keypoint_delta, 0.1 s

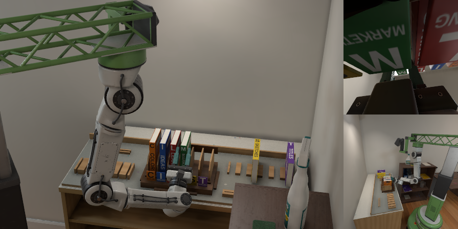R 42 1091 1686, 16 -53 83, -98 0 19, 35. Base. Camera 1260, 0 48 88, 100 0 0

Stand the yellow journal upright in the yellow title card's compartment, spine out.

R499496492500505503500506503 B500500500
